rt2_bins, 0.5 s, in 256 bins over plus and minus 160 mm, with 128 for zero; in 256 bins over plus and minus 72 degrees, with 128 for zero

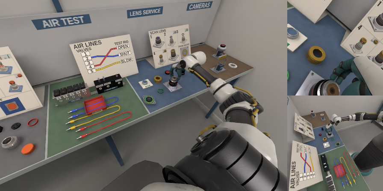R 465 -618 963, 2 -1 -100, 99 -15 2, 42, tips 15 16 124, 24 73 125, 7 73 125, -10 40 66, -21 40 59. Base. Head -36 46. Camera 66 -54 1477, 55 -41 -73, -59 -81 1

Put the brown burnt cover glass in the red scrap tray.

0 128 128 138 128 128 129 192 128 133 127 128 125 128 128 125 127 128 128 124 128 128 125 128 128 128 128 128
